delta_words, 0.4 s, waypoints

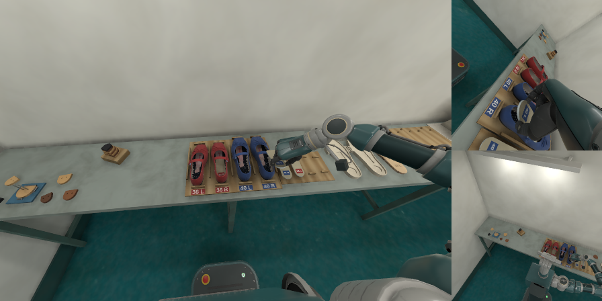R 207 477 332, -4 98 18, -100 -2 -7, 26, tips 16 19 124, 15 74 125, 6 46 63, -10 43 56, -22 41 51. Base. Head -5 50. Camera 619, 0 77 64, 100 0 0

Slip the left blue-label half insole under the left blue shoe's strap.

R left 125 up 11 near 23 tipnear 10 ccw 1 tipright 1 close 15t501515497i502485497m500500500r500500500l501499501 B500500500 E500500
